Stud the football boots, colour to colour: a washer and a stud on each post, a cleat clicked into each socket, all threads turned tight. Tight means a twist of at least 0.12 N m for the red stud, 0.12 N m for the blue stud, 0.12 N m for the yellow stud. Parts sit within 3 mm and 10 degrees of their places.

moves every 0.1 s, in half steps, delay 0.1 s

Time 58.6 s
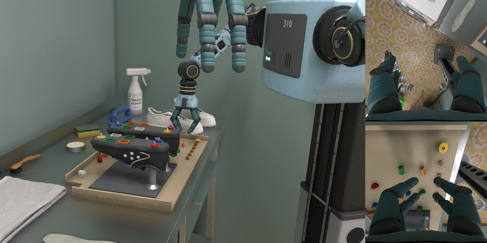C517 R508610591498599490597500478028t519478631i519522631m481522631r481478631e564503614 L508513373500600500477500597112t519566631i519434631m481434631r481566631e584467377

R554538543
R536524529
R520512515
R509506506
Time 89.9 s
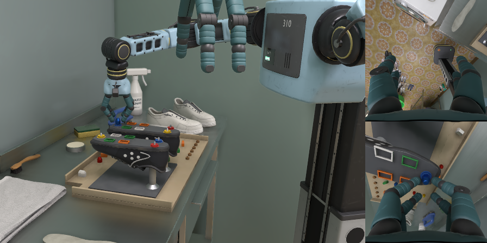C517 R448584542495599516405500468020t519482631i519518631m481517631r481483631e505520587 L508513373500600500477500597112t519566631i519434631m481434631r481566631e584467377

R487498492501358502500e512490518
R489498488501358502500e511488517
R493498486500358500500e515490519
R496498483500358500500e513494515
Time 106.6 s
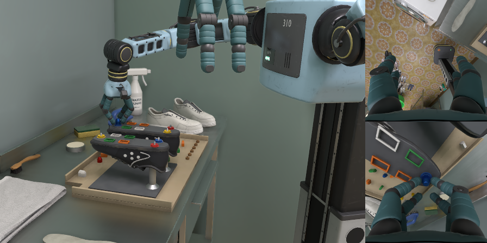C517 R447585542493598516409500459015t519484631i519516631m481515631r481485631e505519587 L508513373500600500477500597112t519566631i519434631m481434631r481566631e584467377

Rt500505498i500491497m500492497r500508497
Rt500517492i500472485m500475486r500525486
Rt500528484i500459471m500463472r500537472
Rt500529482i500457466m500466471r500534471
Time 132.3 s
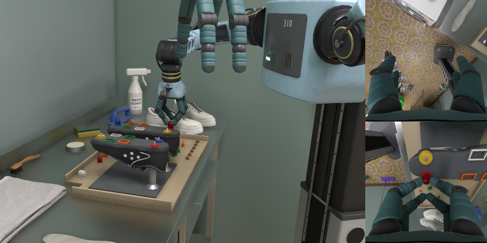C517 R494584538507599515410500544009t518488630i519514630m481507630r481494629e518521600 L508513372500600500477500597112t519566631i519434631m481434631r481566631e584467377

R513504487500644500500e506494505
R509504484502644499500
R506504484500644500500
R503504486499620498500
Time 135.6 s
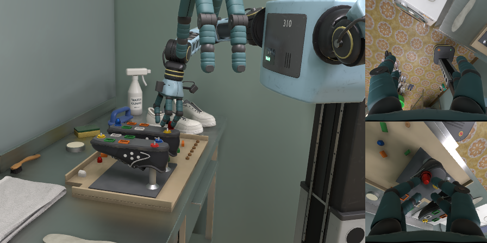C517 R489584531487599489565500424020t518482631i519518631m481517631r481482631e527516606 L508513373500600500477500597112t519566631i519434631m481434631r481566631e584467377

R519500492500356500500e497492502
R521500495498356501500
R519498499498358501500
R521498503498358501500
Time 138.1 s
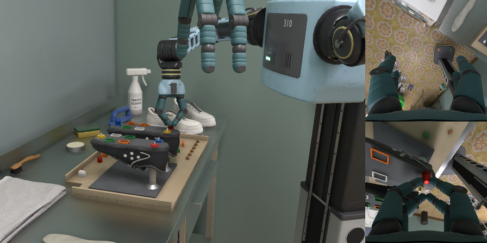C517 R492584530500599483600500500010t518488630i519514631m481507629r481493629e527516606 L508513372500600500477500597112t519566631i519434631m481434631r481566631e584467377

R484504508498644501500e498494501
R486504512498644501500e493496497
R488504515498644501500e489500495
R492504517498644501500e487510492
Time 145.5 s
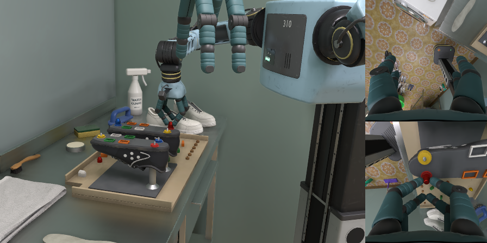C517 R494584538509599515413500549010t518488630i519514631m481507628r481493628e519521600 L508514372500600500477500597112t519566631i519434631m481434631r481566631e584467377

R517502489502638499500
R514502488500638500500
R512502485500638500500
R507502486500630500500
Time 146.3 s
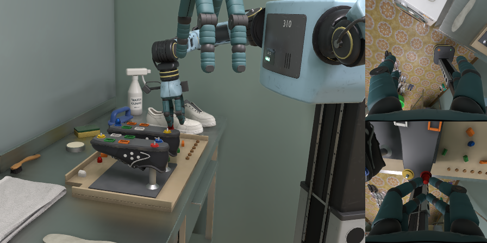C517 R496584533517598498513500599009t518487631i519513631m481507628r481493628e522521602 L508513373500600500477500597112t519566631i519434631m481434631r481566631e584467377

hold
R506502501
hold
Rt500502499i500497499m500499500
R503500501t500499500i500499500m500499500r500499500
R502500499t500498500i500502500m500502500r500498500e493494497
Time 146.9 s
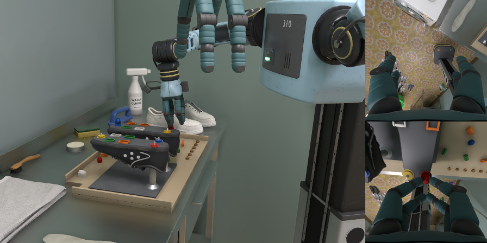C517 R496584533517599498514500599010t518486631i519513631m481507629r481492628e522521603 L508513373500600500477500597112t519566631i519434631m481434631r481566631e584467377

Rt500496500i500504500m500505500r500496500
R503500501500478500500t500496500i500504500r500496500
R503498508500440500500
R502500513500404500500t500499500i500502500
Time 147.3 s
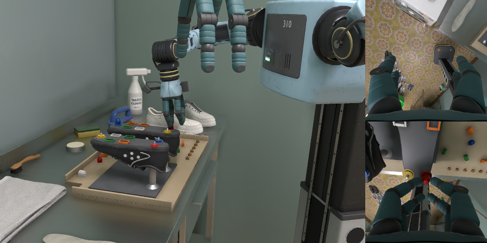C517 R496584533517599499508500600018t518482631i519517631m481511629r481489628e521520602 L508513373500600500477500597112t519566631i519434631m481434631r481566631e584467377

R500500517500384500500m500505501r500496501
R495500518500376500500i500501500m500506502r500495502
R491498516500374500500t500499500r500495502
R490498514500374500500i500501500m500504501
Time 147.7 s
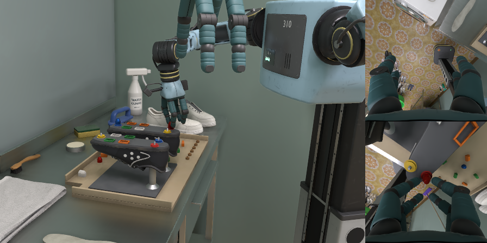C517 R496584536514599509445500584020t518482631i519518631m481516630r481485630e519521601 L508513372500600500477500597112t519566631i519434631m481434631r481566631e584467377

R488498511500374500500r500497501
R487500509500374500500
R486500505500374500500e497492499
R487500502500374500500
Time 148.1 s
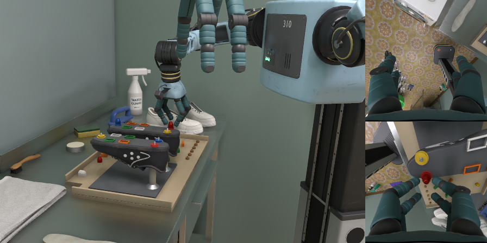C517 R493584538505599516403500526022t518481631i519519631m481518631r481482631e518521600 L508513372500600500477500597112t519566631i519434631m481434631r481566631e584467377

R486498500501374502500
R486500497501374502500
R487502495500374500500
R490506492500374500500
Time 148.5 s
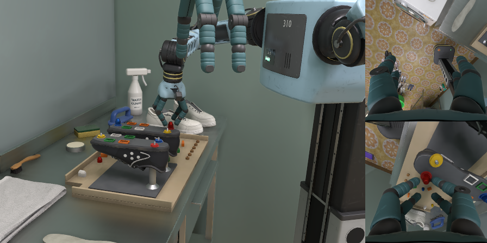C517 R490584538492599515411500455022t518481631i519519631m481519631r481481631e520520601 L508513372500600500477500597112t519566631i519434631m481434631r481566631e584467377

R490506490500376500500
R493506490501396502500
R497502495501434502500
R501500497
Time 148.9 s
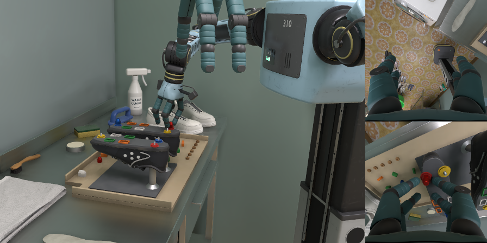C517 R488585536484598507458500409022t518481631i519519631m481519631r481481631e522519603 L508513373500600500477500597112t519566631i519434631m481434631r481566631e584467377

hold
hold
hold
Rt500504500i500495500m500496500r500505500
R504502502
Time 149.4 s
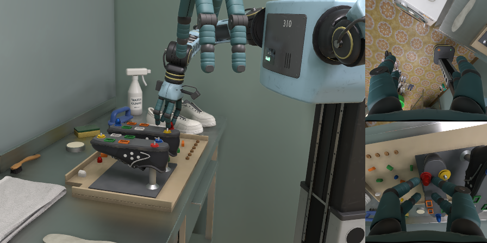C517 R488585535483598506465500406022t518481631i519519631m481518631r481481631e523519603 L508513372500600500477500597112t519566631i519434631m481434631r481566631e584467377

Rt500504500
Rt500504500i500501500m500496500r500505500
Rt500499500
Rt500499500m500496501
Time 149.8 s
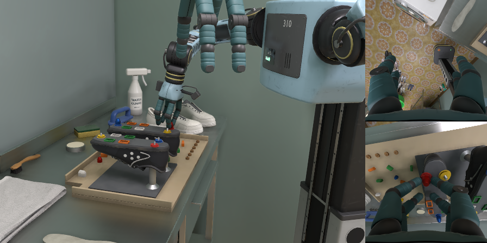C517 R488585536483598506465500406015t518485631i519517631m481514631r481487631e523519603 L508513372500600500477500597112t519566631i519434631m481434631r481566631e584467377

Rt500512495i500480492m500484493r500516492
Rt500524488i500464479m500469480r500532479
Rt500531480i500455465m500462467r500538467
R501498502500504500500t500529482i500458468m500467472r500533472
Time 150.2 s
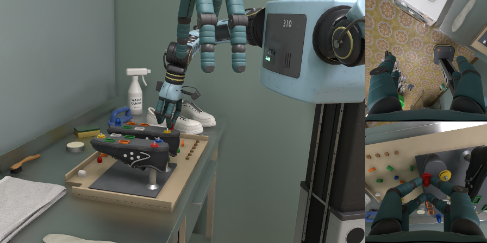C517 R488585535484598506465500406010t518487630i519514630m481505628r481495628e523519603 L508513372500600500477500597112t519566631i519434631m481434631r481566631e584467377

R501498504500524500500
R501498509500546500500i500457467m500467472r500533472
R504498509500562500500r500534472
R504498509500568500500
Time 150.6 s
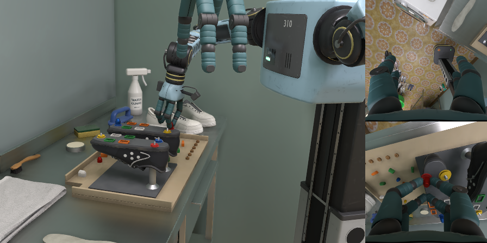C517 R489585536485598509451500413009t518488629i519514630m481505628r481496627e522520603 L508513372500600500477500597112t519566631i519434631m481434631r481566631e584467377

R507498510500570500500e486500490
R507498510500568500500
R506498508500550500500
hold
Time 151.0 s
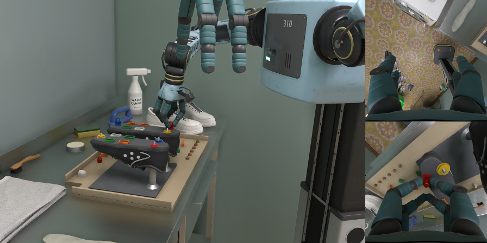C517 R490585537489598514422500438009t518488629i519514630m481505628r481496627e520520601 L508514372500600500477500597112t519566631i519434631m481434631r481566631e584467377

hold
hold
hold
R503498505500524500500
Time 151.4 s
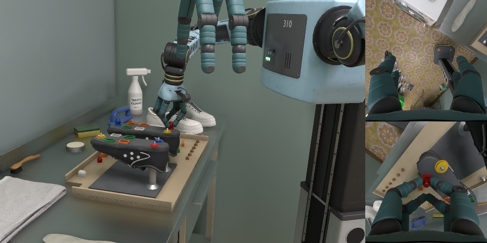C517 R490585537490598514417500444009t518488629i519514630m481505628r481496627e520520601 L508514372500600500477500597112t519566631i519434631m481434631r481566631e584467377

R506498508500546500500
R508498509500562500500
R510498508500568500500
R510498508500570500500
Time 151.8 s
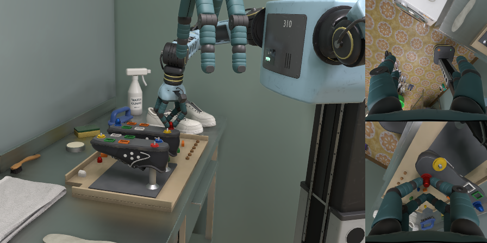C517 R491585538494598516406500466009t518488629i519514630m481505628r481496627e519521601 L508514372500600500477500597112t519566631i519434631m481434631r481566631e584467377

R510498508500566500500
R509498506500548500500
hold
hold
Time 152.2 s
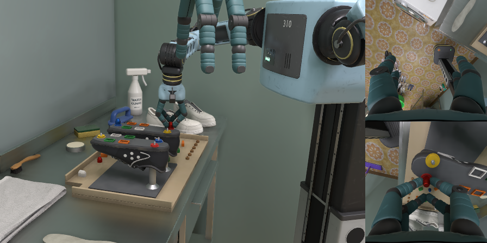C517 R492585538500598517400500498009t518488629i519514630m481505628r481496627e518522600 L508514372500600500477500597112t519566631i519434631m481434631r481566631e584467377

hold
hold
R506498505500522500500
R509498506500546500500
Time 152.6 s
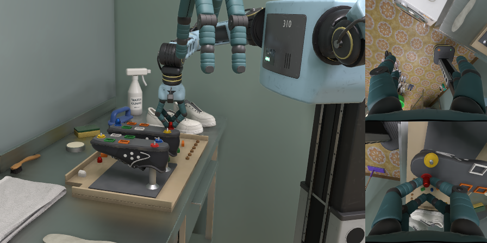C517 R492585538500598517400500501009t518488629i519514630m481505628r481496627e518522600 L508514372500600500477500597112t519566631i519434631m481434631r481566631e584467377

R511498505500562500500
R512498504499568498500
R514498503499570498500
R513498501500566500500
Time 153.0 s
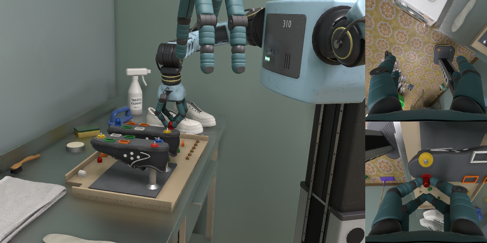C517 R493585537506599516406500534009t518488629i519514630m481505628r481496627e518522600 L508514372500600500477500597112t519566631i519434631m481434631r481566631e584467377

R511498502502548499500
hold
hold
R504498502500504500500i500457466
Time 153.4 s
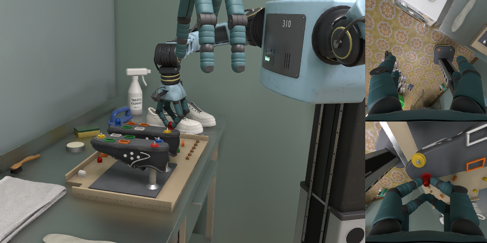C517 R495585537510598515417500556010t518488629i519514630m481505628r481496627e518523600 L508513373500600500477500597112t519566631i519434631m481434631r481566631e584467377

hold
hold
R506498501500526500500
R509498499500546500500e499490503
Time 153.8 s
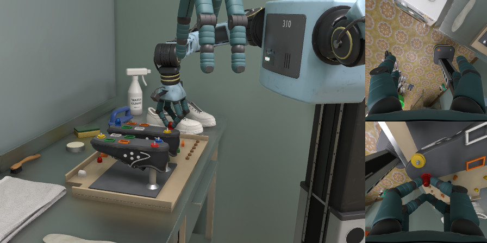C517 R495585537510598515418500557010t518488629i519514630m481505628r481496627e518523600 L508514372500600500477500597112t519566631i519434631m481434631r481566631e584467377

R509498499500544500500e499490503
Re499492503
hold
hold
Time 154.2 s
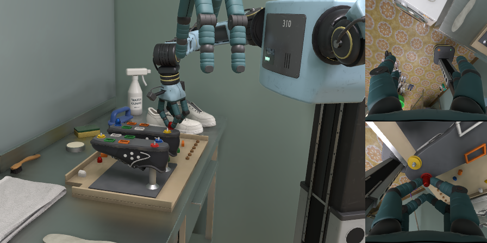C517 R495585537513598512431500573010t517488629i519514630m481505628r481496627e518521600 L508514372500600500477500597112t519566631i519434631m481434631r481566631e584467377

hold
R506498501499518498500
R507498500499532498500
R507498500500532500500
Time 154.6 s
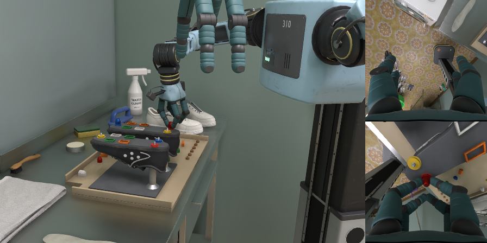C517 R495585536513598512435500576010t517488629i519514630m481505628r481496627e518521600 L508514372500600500477500597112t519566631i519434631m481434631r481566631e584467377

R506498501500520500500
hold
hold
hold
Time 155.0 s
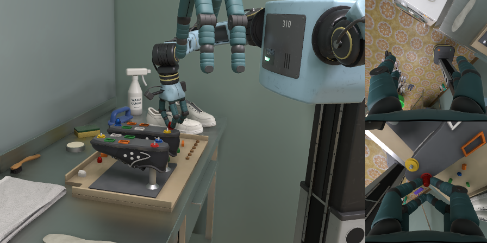C517 R495585536515598510444500583010t517488629i519514630m481505628r481496627e519521600 L508514372500600500477500597112t519566631i519434631m481434631r481566631e584467377

R506498501500514500500
R507498500500524500500t502528484i499457465
R507498500500522500500
hold
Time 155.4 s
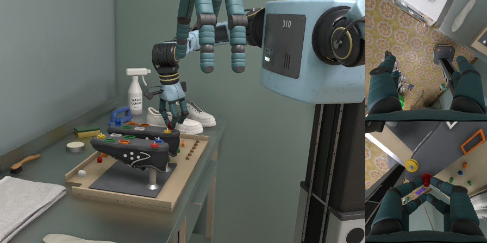C517 R496585536515598509450500586010t517488630i519513630m481505628r481496627e519521600 L508514372500600500477500597112t519566631i519434631m481434631r481566631e584467377

hold
Ri499458467m500467473r500533473
hold
hold
R506498501500514500500t501527484i499458468m500468474r500532474
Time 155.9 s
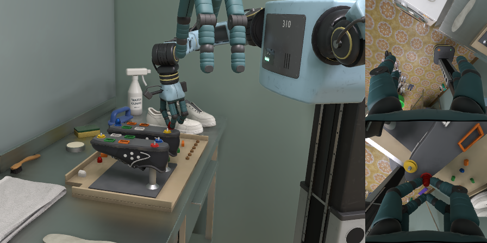C517 R496585536515598509453500588010t518487630i519513630m481505628r481496627e519521600 L508514372500600500477500597112t519566631i519434631m481434631r481566631e584467377

R506498498500524500500i499459468
R506498498500522500500
Rt501528484i499458468
Ri499458467r500532473
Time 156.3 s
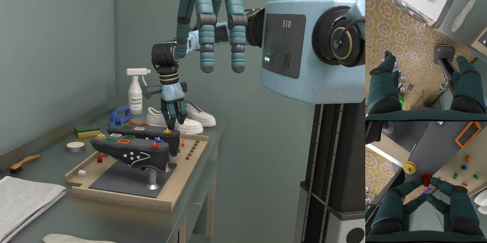C517 R496585535516598507461500592010t517487630i519513630m481505628r481496627e519522601 L508513373500600500477500597112t519566631i519434631m481434631r481566631e584467377

Ri499458467
Rt502528484i499458468
R507498503i499458468r500532474
Rt501515493i499476487m500482489r500518489
R507498503t499500500i500501500m500501500r500500499
Rt499498500i500502500m500502500r500498500
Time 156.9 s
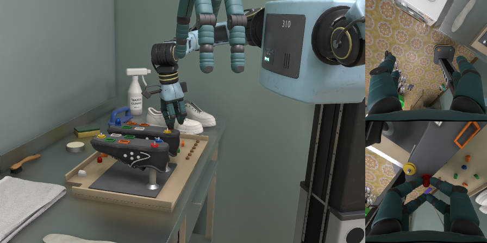C517 R495585535516598507462500593010t518487630i519514630m481506628r481495628e519521601 L507514372500600500477500597112t519566631i519434631m481434631r481566631e584467377

Rt499496500i500504500m500503500r500496500
R503498505500476500500
R497500509497432499500
R491500511497392499500i500499500m500505501r500495501
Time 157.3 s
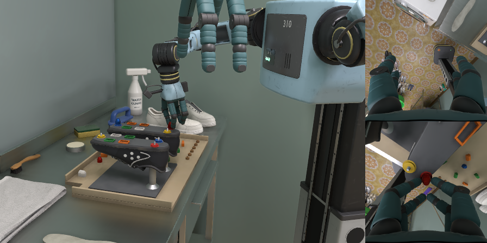C517 R496585536516598508456500590018t517483630i519518630m481509628r481492628e519522600 L508513373500600500477500597112t519566631i519434631m481434631r481566631e584467377

R488500511500370500500t501499500i500500501m500507502r500493502
R487498509500362500500t501499501i500501501m500508503r500492503
R486498507500360500500t501499501m500506502r500494502
R487498506500384500500i500501500m500504501r500496502
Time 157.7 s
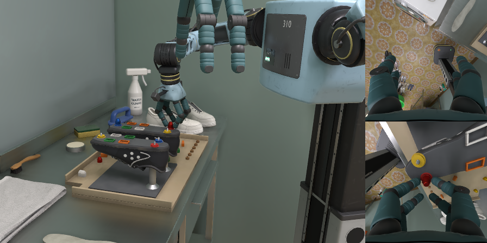C517 R494585538507599516407501537020t518482631i519518631m481516630r481485630e518522600 L508514372500600500477500597112t519566631i519434631m481434631r481566631e584467377

R493498504500426500500r500497501
hold
hold
hold
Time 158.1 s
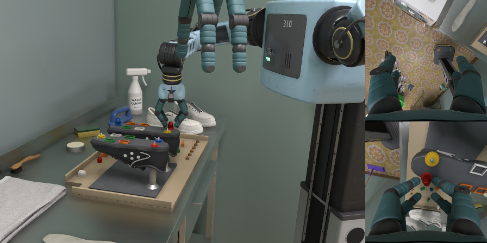C517 R492585538500599517400501496021t518481631i519519631m481518631r481482631e518522600 L508513373500600500477500597112t519566631i519434631m481434631r481566631e584467377

hold
R503500501501498502500t500505500i500495500m500495500r500505500
hold
Rt500505500i500495500r500505500
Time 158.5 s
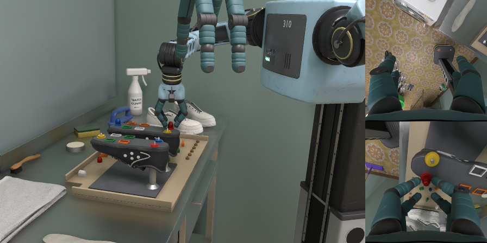C517 R492585538499598518400500495015t518485631i519516631m481515631r481484631e518522600 L508513373500600500477500597112t519566631i519434631m481434631r481566631e584467377

Ri500500499m500495500r500505500
Rt500512495i500481492m500483493r500517492
Rt500523488i500465479m500468480r500532480
Rt500527483i500458471m500465473r500535473
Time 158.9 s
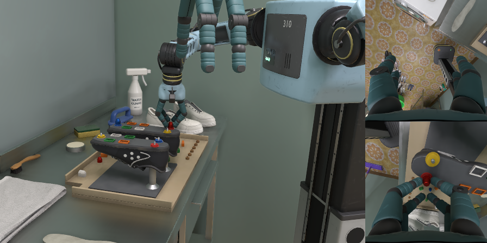C517 R492585538499598518400500495011t518488631i519515631m481505628r481495628e518522600 L508513373500600500477500597112t519566631i519434631m481434631r481566631e584467377

Rt500525485i500461473m500472478r500528478
Ri500461474m500472480r500528480
R501498502500504500500
R506498501498524501500m500472479r500528479
R508498502498546501500
R510498500500562500500e496496498
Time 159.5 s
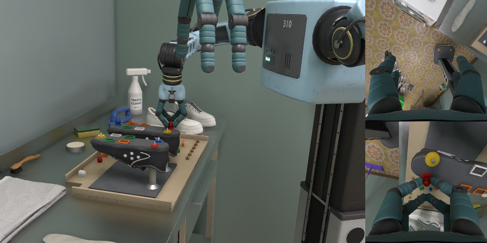C517 R492585538500598518400500502010t518488630i519514631m481505628r481495627e518522600 L508513372500600500477500597112t519566631i519434631m481434631r481566631e584467377

R510498500500566500500
R509498499500550500500
Rt501526485i500460472m500471478r500529478
hold
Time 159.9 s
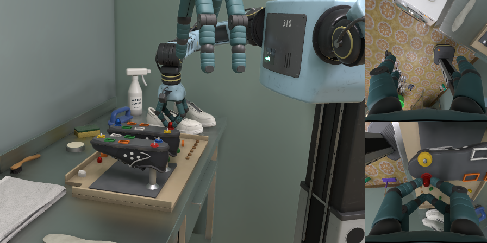C517 R494585538505598517406500534010t517488630i519514631m481505628r481495627e518522600 L508514372500600500477500597112t519566631i519434631m481434631r481566631e584467377

hold
hold
hold
Rt501514494i500477489m500484491r500516491
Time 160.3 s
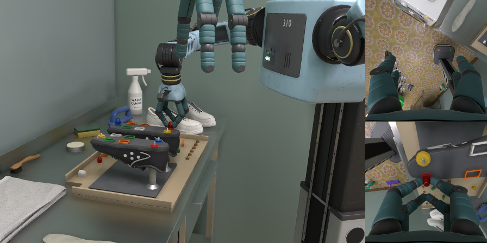C517 R494585538506598516407500536010t517488630i519514631m481505628r481495627e518522600 L508513372500600500477500597112t519566631i519434631m481434631r481566631e584467377

Rt501500500i500499500m500500499r500499500
Rt500498500i500502500m500502500r500498500
Rt500496500i500504500m500504500r500496500
hold
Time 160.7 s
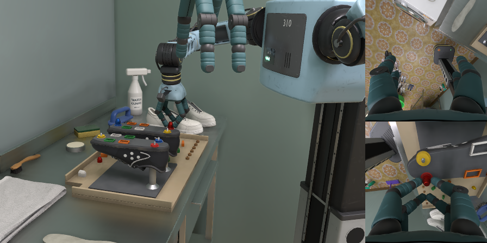C517 R494585538506598516407500536016t518485630i519517631m481508628r481492628e518522600 L508513373500600500477500597112t519566631i519434631m481434631r481566631e584467377

R501498502
R501486502i500500499m500505501r500495501
R501470504t501499500i500500499m500507502r500493502
R497456514500494500500t501498500i500500501m500507502r500493502
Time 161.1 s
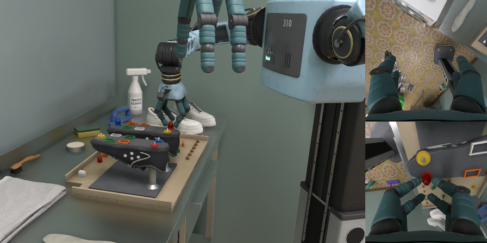C517 R494583538506598516407500536019t518483630i519518630m481512629r481488629e518521600 L508513373500600500477500597112t519566631i519434631m481434631r481566631e584467377

R491450530500484500500i500500501m500506502r500494502
R479466558500460500500t500499501
R466490586497438499500
R458514601497418499500
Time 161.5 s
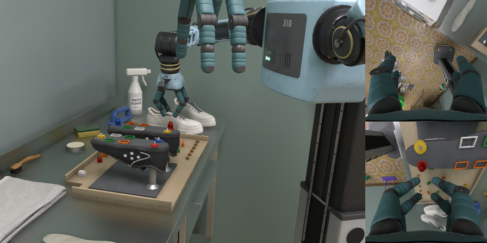C517 R490577546503599516402500518021t518481631i519519631m481518631r481482630e524516605 L508514372500600500477500597112t519566631i519434631m481434631r481566631e584467377

R454528606497408499500
R452534603498400501500
R453540597498396501500
R451542591498394501500
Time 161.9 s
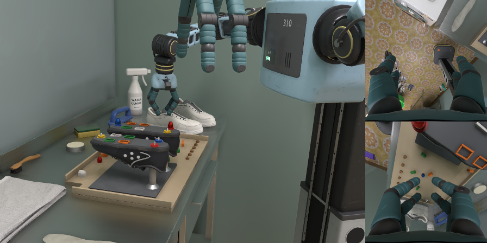C517 R482583563495599513407500464021t518481631i519519631m481518631r481482631e535511610 L508513373500600500477500597112t519566631i519434631m481434631r481566631e584467377

R453544587497394499500
R454546585499392498500
R456548581499392498500
R456550578499392498500
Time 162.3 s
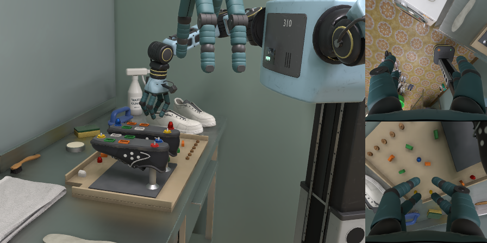C517 R474591577490599507445500416021t518481631i519519631m481518631r481482631e540509612 L508513373500600500477500597112t519566631i519434631m481434631r481566631e584467377

R455552576499392498500
R457556575499392498500
R457560572500392500500
R457564572502394499500
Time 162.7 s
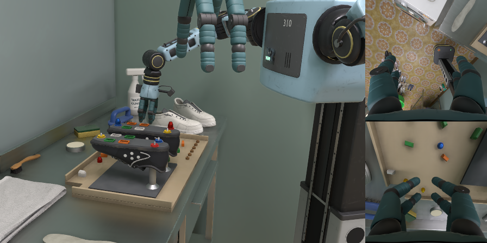C517 R466600590490599499504500400021t518481631i519519631m481518631r481482631e537511611 L508513373500600500477500597112t519566631i519434631m481434631r481566631e584467377

R458568570502398499500
R461568563502410499500
R464562554502428499500
R470552542503452501500e458536473
